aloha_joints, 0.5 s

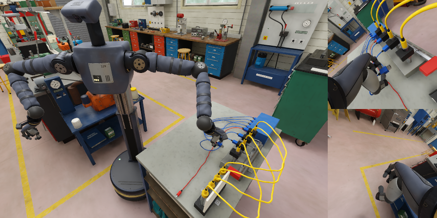R joints -13 87 -34 126 29 -81 152, 291 -481 122, 11 3 -99, -4 -100 -4, 17, tips 17 25 106, 17 69 108, 6 43 74, -10 40 66, -21 40 59. L joints 2 82 -31 89 52 -85 143, 322 653 136, 8 5 -100, 62 -79 1, 4, tips 19 -34 107, 18 -61 110, 6 -45 63, -10 -43 56, -22 -42 50. Torso joints 895. Base. Camera 901 412 807, -81 -7 -59, -6 100 -4
[0.034, 1.437, -0.538, 1.560, 0.910, -1.488, 2.490, 0.05, 0.019, -0.034, 0.107, 0.018, -0.061, 0.110, 0.006, -0.045, 0.063, -0.010, -0.043, 0.056, -0.022, -0.042, 0.050, -0.232, 1.523, -0.600, 2.193, 0.508, -1.413, 2.656, 0.17, 0.017, 0.025, 0.106, 0.017, 0.069, 0.108, 0.006, 0.043, 0.074, -0.010, 0.040, 0.066, -0.021, 0.040, 0.059, 0.895, 0.000, 0.000, 0.000]

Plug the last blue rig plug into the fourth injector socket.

[0.146, 1.314, -0.525, 1.385, 0.847, -1.579, 2.442, 0.00, 0.022, -0.061, 0.084, 0.028, -0.022, 0.075, 0.006, -0.045, 0.063, -0.010, -0.043, 0.056, -0.021, -0.042, 0.050, -0.233, 1.525, -0.601, 2.194, 0.507, -1.412, 2.658, 0.17, 0.017, 0.025, 0.106, 0.017, 0.070, 0.108, 0.006, 0.044, 0.074, -0.010, 0.040, 0.066, -0.021, 0.039, 0.059, 0.895, 0.000, 0.000, 0.000]
